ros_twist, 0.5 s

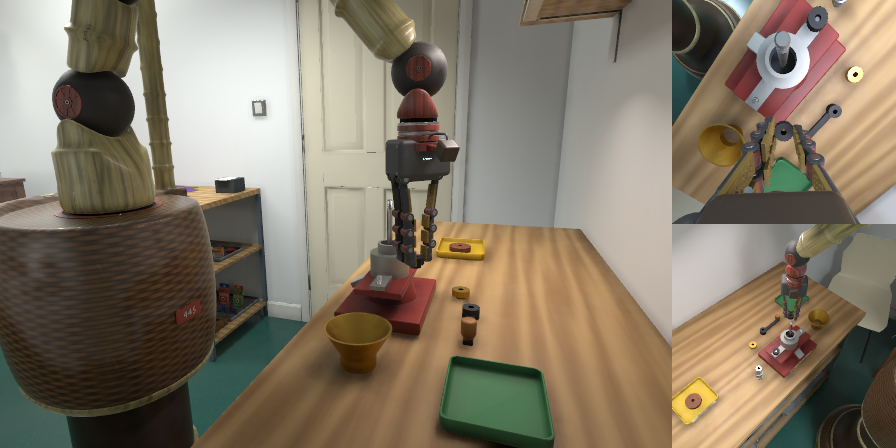R 593 126 142, 0 0 -100, 69 72 0, 24. Base. Camera 755 -520 346, -42 88 -23, 91 42 -3

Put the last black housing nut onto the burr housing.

twist: {linear: {x: -0.108, y: -0.009, z: -0.002}, angular: {x: 0.01, y: 0.00, z: 1.31}}
gripper: {position: 0.014}
cmd_vel: {linear: {x: 0.000, y: 0.000}, angular: {z: 0.000}}
